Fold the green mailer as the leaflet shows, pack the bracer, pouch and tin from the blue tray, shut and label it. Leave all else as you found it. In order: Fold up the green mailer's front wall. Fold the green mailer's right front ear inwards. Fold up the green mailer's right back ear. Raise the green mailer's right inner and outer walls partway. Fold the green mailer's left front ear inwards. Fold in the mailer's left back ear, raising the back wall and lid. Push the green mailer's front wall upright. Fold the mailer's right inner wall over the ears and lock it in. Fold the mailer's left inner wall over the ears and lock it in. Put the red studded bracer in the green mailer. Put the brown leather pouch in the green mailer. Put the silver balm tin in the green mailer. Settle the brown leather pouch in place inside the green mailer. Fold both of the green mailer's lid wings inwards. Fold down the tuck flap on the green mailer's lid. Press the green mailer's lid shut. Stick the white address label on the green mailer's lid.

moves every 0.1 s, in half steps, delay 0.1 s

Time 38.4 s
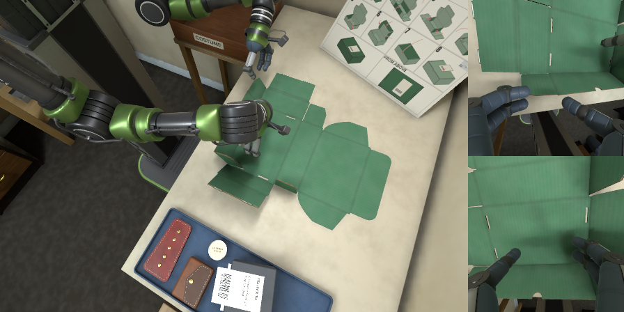C568 R511659327509600502457505410080t500451645i512548647m488548647e414614323 L510653381498594466452469418042t500529629i512471630m488467636e434617424

R496548498 L452526515488500499500i500496501
R498546500 L460532512490498499500i500498501
R496546500 L471540505490498499500m500500498
R498544500 L480546502490498499500
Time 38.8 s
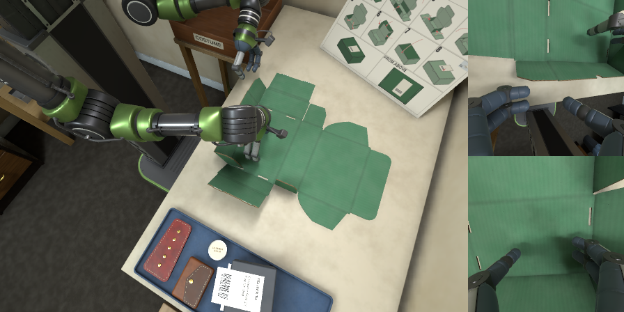C568 R511668327509599496458500409080t500451645i512548647m488548647e413615324 L502657384498591459452463420045t500531630i512470631m488470631e425616424

R498538500 L488548499490500499500
R498530500 L494546497490500497500
R498526500 L498544496490498497500
R498532500m500499501 L501542494490498497500
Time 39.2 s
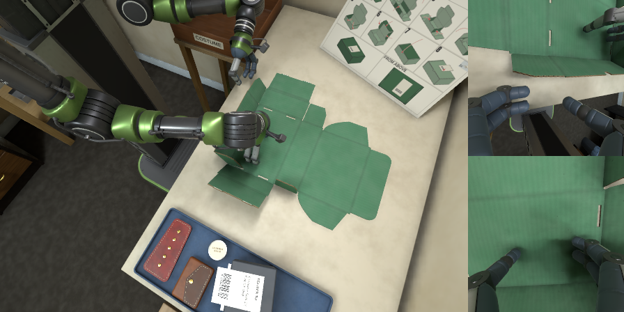C568 R511674327509599495458500409080t500451645i512548647m488549646e413615324 L499665384499589454452459422045t500532630i512470631m488469631e422615423

R496532498t500499500m500498501 L503530494
R496532498m500497502
Rm500496503
R496532498t500498501m500496503
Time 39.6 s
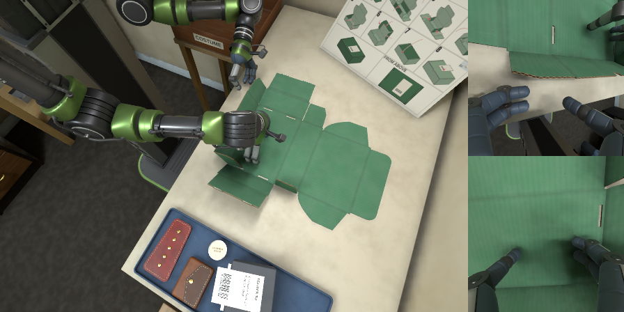C568 R511674327510599495458500409080t500452645i512548647m488550645e413614324 L499670383501586450452456424045t500532630i512470631m488469631e423615423

Rm500495503
Rm500495504
Rm500494504
hold
Rt500498501 L507500495
